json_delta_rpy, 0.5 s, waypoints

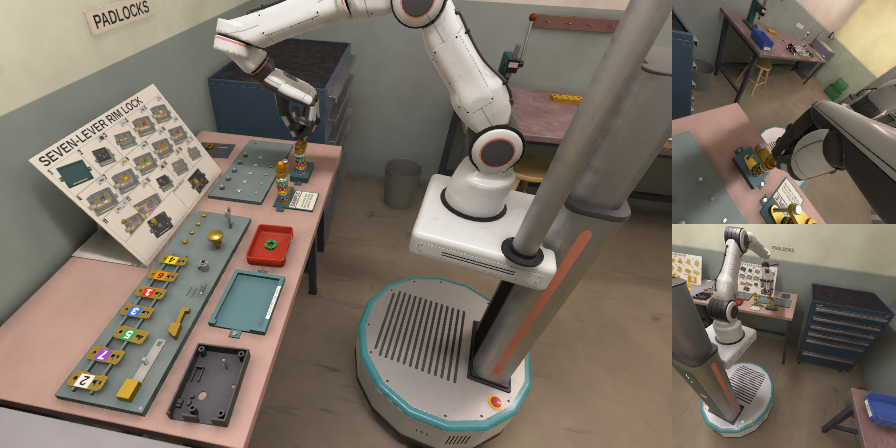R 573 -5 975, -3 -2 -100, -81 -58 3, 0, tips 21 59 176, 34 73 178, 9 72 177, -14 57 88, -30 57 79. Base. Camera 142 845 1443, 26 -72 -65, -93 -36 3

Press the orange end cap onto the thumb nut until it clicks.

{"arm": {"position": {"x": 1.3, "y": -0.9, "z": -6.6}, "thumb": {"thumb_x": 0.5, "thumb_y": 3.7, "thumb_z": -1.4}, "index": {"index_x": -0.8, "index_y": -2.8, "index_z": -0.7}, "middle": {"middle_x": 0.1, "middle_y": -2.6, "middle_z": -0.8}, "ring": {"ring_x": -0.5, "ring_y": 1.3, "ring_z": -1.2}, "little": {"little_x": -0.3, "little_y": 0.8, "little_z": -1.2}}}
